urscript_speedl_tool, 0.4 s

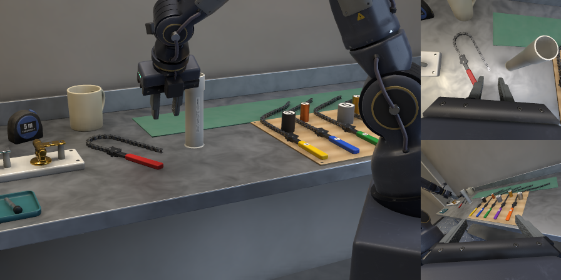R 643 301 1192, -86 26 44, 51 33 80, 110. L -88 363 1161, -11 88 46, 93 -6 35, 32. Camera 1323, 0 34 94, 100 -1 0

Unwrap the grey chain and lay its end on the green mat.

speedl(in_tool([0.000, 0.000, 0.000, 0.00, 0.00, 0.00]), a=5) # right
rq_move(0) # right
speedl(in_tool([0.000, -0.006, 0.029, 0.03, 0.00, -0.03]), a=5) # left
rq_move(181) # left
